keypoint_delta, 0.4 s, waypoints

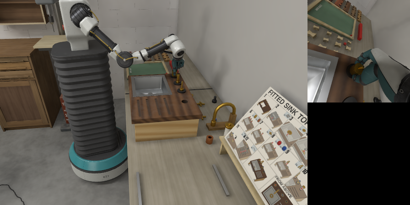R 144 603 1328, -1 100 0, 17 0 99, 30, tips 14 22 125, 25 68 126, 6 68 126, -10 40 66, -21 40 59. Base. Camera 786, 0 54 84, 100 -1 0

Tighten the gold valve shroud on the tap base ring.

R499501499482500531519500471t503523494i498487496m499490496r500500497l501500497 B500500500
